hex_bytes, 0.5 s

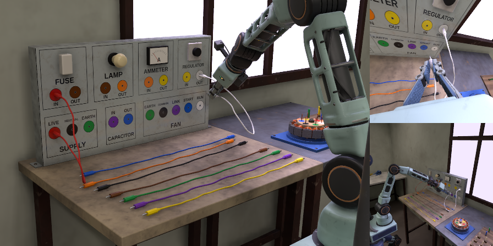R 103 327 1510, -26 61 74, 64 -47 61, 11. Base. Camera 504, 1 28 96, 100 -2 0

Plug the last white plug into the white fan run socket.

7B8880CB2775798839FFF800800800
